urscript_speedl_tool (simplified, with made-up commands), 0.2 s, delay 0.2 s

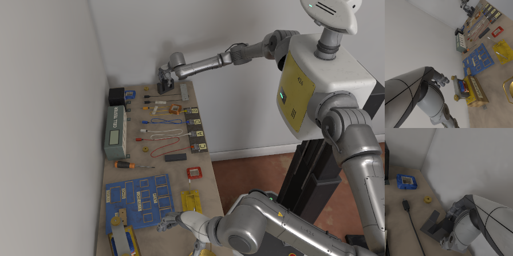R -163 1048 1431, -2 100 2, -62 -2 78, 45, tips 14 20 134, 25 81 135, 6 82 135, -10 43 72. L -32 768 323, -44 87 -25, 61 8 -79, 104, tips 9 10 133, 25 -112 135, 6 -113 135, -11 -113 131. Base. Camera 1109, 0 71 70, 100 0 0

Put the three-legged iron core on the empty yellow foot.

right: speedl(in_tool([0.000, 0.000, 0.000, 0.00, 0.00, 0.00]), a=5)
right: rq_move(169)
right: set_thumb([0.003, 0.007, 0.000])
right: set_index([0.000, -0.008, 0.000])
right: set_middle([0.000, -0.013, 0.000])
right: set_ring([0.000, 0.000, 0.000])
left: speedl(in_tool([0.000, 0.000, 0.000, 0.00, 0.00, 0.00]), a=5)
left: rq_move(0)
left: set_thumb([0.000, 0.000, 0.000])
left: set_index([0.000, 0.000, 0.000])
left: set_middle([0.000, 0.000, 0.000])
left: set_ring([0.000, 0.000, 0.000])
set_base([0.000, 0.000, 0.00])
